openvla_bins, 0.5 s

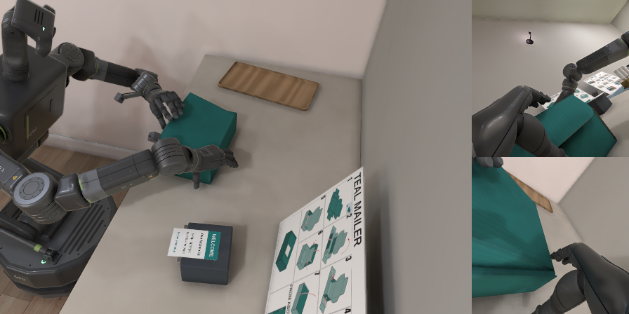R -67 44 1112, 12 59 80, 73 -60 33, 96, tips 15 -12 123, 21 102 125, 4 106 125, -13 107 122, -28 103 103. L -200 -98 1175, 44 88 -19, -27 33 90, 96, tips 15 12 123, 21 -102 126, 4 -106 126, -13 -107 122, -28 -104 102. Base. Camera 1674, 4 -70 -71

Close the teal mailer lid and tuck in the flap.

128 128 128 128 128 128 254 128 128 128 128 128 128 128 128 128 128 128 128 128 128 128 134 108 106 135 112 145 255 128 128 128 128 128 128 128 128 128 128 128 128 128 128 128 128 128 128
